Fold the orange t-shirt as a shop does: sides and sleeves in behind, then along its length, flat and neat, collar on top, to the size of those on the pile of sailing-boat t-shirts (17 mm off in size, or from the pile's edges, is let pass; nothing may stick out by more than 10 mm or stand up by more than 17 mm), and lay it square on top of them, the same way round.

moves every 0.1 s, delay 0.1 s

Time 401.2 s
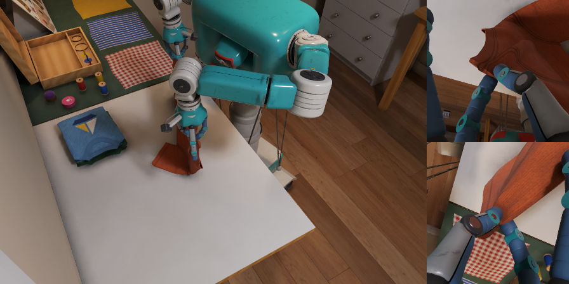C549 R475689515512599502402512486000t500497625i575500622m500511626r417500619e422619568 L489689422505600501400505493000t500504625i576500622m500490625r425500622e558640413

hold
hold
hold
hold
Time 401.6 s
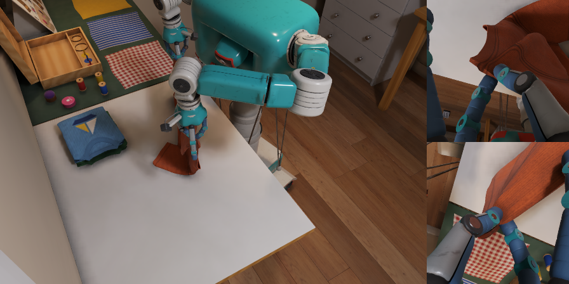C549 R475688515512599502402512486000t500497625i575500622m500511626r417500619e422619568 L489688422505600501400505493000t500504625i576500622m500490625r425500622e557640414

hold
hold
hold
hold
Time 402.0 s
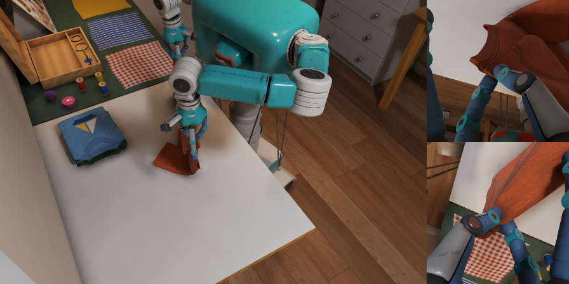C549 R475688515512599502402512486000t500497625i575500622m500511626r417500619e422619568 L489688422505600501400505493000t500504625i576500622m500490625r425500622e557640414

hold
hold
hold
hold
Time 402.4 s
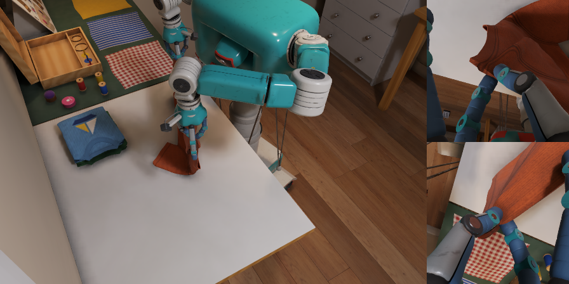C549 R475688515512599502402512486000t500497625i575500622m500511626r417500619e422619568 L489688422505600501400505493000t500504625i576500622m500490625r425500622e557640414

hold
hold
hold
hold
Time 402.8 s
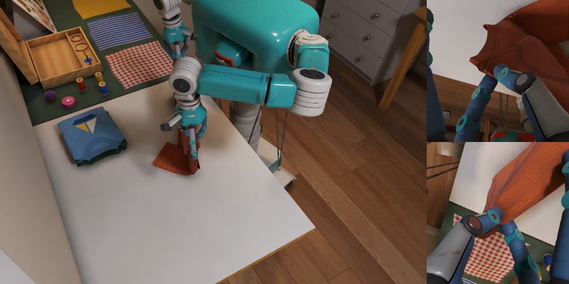C549 R475688515512599502402512486000t500497625i575500622m500511626r417500619e422619568 L489688422505600501400505493000t500504625i576500622m500490625r425500622e557640414

hold
hold
hold
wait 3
R507505502 L507505501500500499500
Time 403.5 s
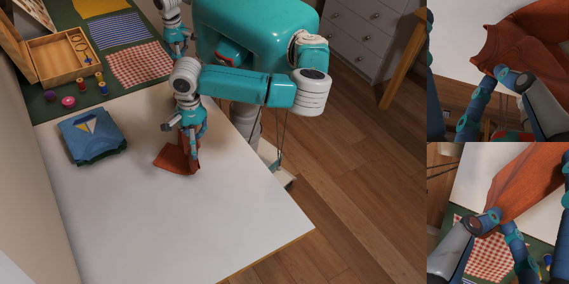C549 R475688515512599502402512486000t500497625i575500622m500511626r417500619e422619568 L489688422505600501400505493000t500504625i576500622m500490625r425500622e557640414

R514511503500500499500 L513511502500500498500
R517514503 L516514503501500498500
R515514503500500499500 L515513503501500498500
R509514502500500498500e502503491 L510514502500500498500
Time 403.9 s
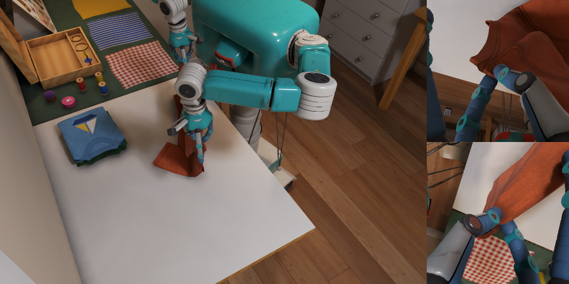C549 R479693515513599502402513486000t500497625i575500622m500511626r417500619e423619564 L493693422507600502400507493000t500504625i576500622m500490625r425500622e560641412

R504514501500500497500 L505515501
R501515500 L502515501500500499500
R499516501500500498500 L501515500
R495518500500500497500 L497518500500500499500
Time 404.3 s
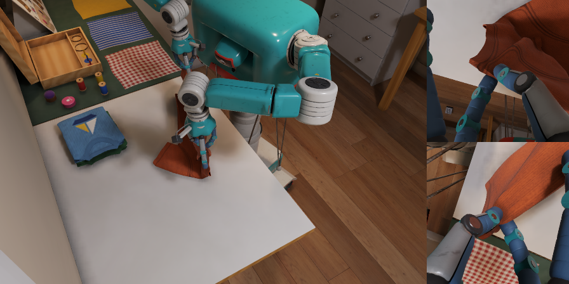C549 R481700516516599502402516486000t500497625i575500622m500511626r417500619e422622561 L496699423509600502401509493000t500504625i576500622m500490625r425500622e562644411

R489522499 L491521500
R484522498500500498500 L485522499
R482521498 L482521498
R481519498500500499500 L480520498
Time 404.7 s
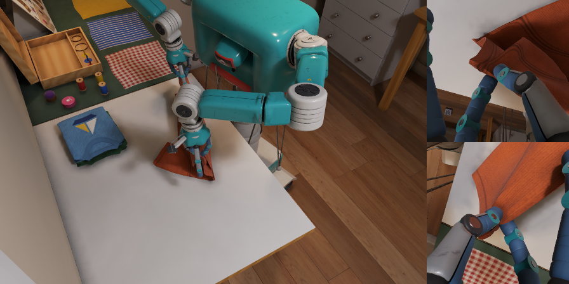C549 R476710515520598502403520486000t500497625i575500622m500511626r417500619e418628560 L491710422510599502401511493000t500504625i576500622m500490625r425500622e557649411

R481519498 L480519498
R481519498 L480518498500500501500
R481518498 L480518498
R481517498 L480518498500500502500
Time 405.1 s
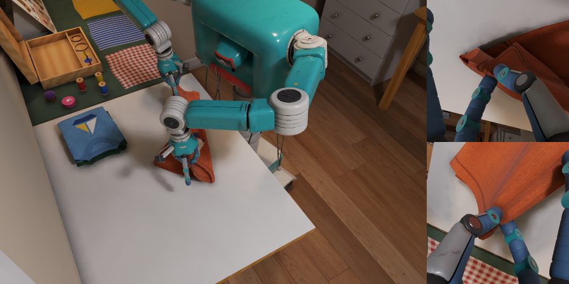C549 R468719514521598502403521486000t500497625i575500622m500511626r417500619e414635563 L482719421510599502401510493000t500504625i576500622m500490625r425500622e549655413

R481516498500500500500e495510504 L480517498
R482515498e496509503 L481515498
R483514498 L481513498499500502500
R483513499 L482512498
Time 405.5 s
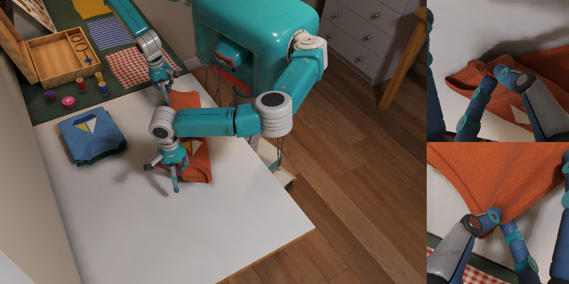C549 R459727513521598503403521486000t500497625i575500622m500511626r417500619e411640565 L473727419508600502401509493000t500504625i576500622m500490625r425500622e540660416

R483512498 L482512498
R480512497 L479512498500500502500
R479512497 L479512498500500503500
R486507499 L487507499
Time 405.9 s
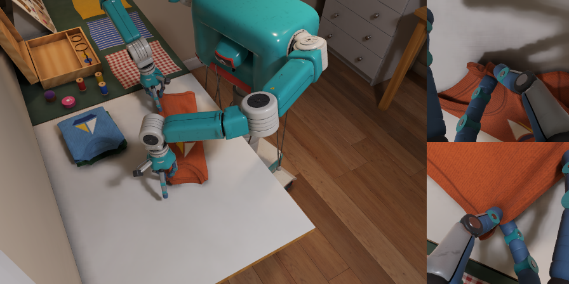C549 R452732511521598502403521486000t500497625i575500622m500511626r417500619e410645567 L465732418506600501400506493000t500504625i576500622m500490625r425500622e533665421

hold
L500498501
hold
hold
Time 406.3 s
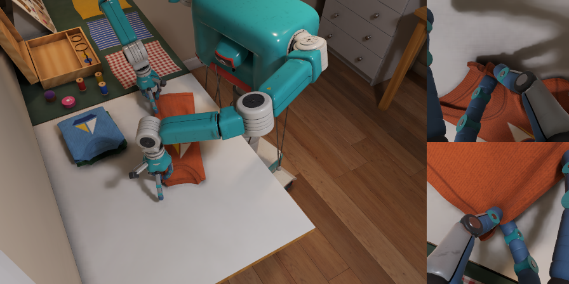C549 R448734511521598502403521486000t500497625i575500622m500511626r417500619e409647568 L462734418505600501400505493000t500504625i576500622m500490625r425500622e530667423

R508491501 L507491501
R515484502 L514484502500500499500
R519481503 L518481502
R519482504 L517481503500500499500
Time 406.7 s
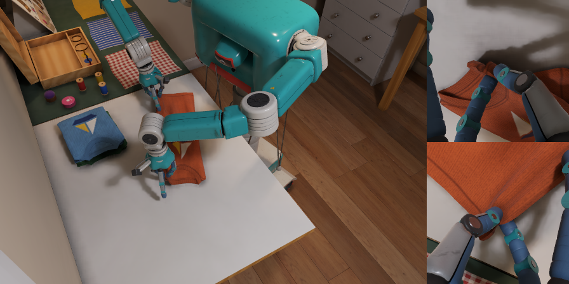C549 R452730511520598502403520486000t500497625i575500622m500511626r417500619e409645567 L465730418505600501400505493000t500504625i576500622m500490625r425500622e533665421

R520479503 L518478503500500498500
R521475503500500501500e508481495 L520475503
R522473504 L522473503500500499500
R523473504500500501500 L522473503500500499500
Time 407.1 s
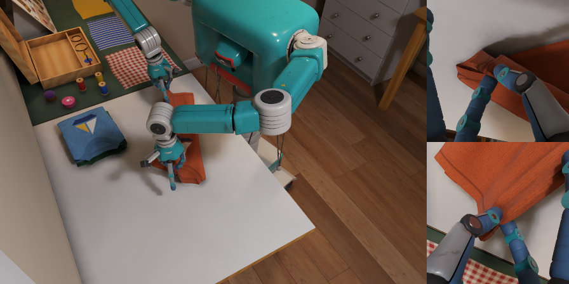C549 R461721513519598502403520486000t500497625i575500622m500511626r417500619e412638566 L473721420507600501400507493000t500504625i576500622m500490625r425500622e540659417

R520473504500500501500 L519473503
R519473503500500502500 L518472503
R519473503500500502500 L518472503
R518472503500500502500 L517472503
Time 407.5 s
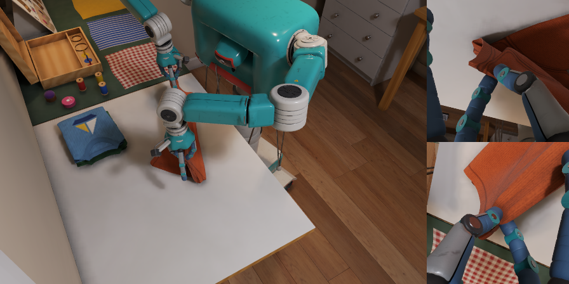C549 R469710514517598502402517486000t500497625i575500622m500511626r417500619e416631565 L482710421508600501401508493000t500504625i576500622m500490625r425500622e548652414

R513474503500500502500 L513474502
R508476502 L509476502
R506477501500500501500 L507477501500500501500
R506479501 L505479501
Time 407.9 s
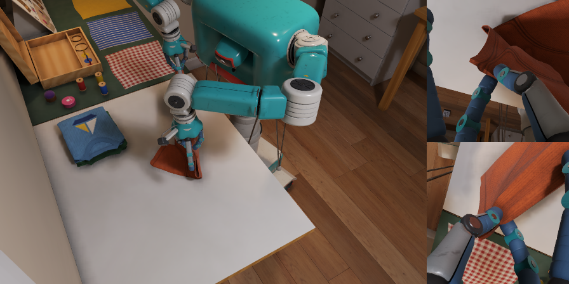C549 R474699515515599502402515486000t500497625i575500622m500511626r417500619e419624565 L487699421508600501401508493000t500504625i576500622m500490625r425500622e554646413

R504486501 L504486501
hold
hold
hold
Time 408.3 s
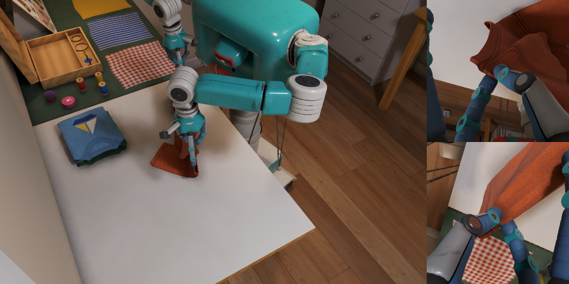C549 R475695515514599502402515486000t500497625i575500622m500511626r417500619e421621566 L488695421507600501400507493000t500504625i576500622m500490625r425500622e556644413

hold
R501499501499500501500
hold
hold
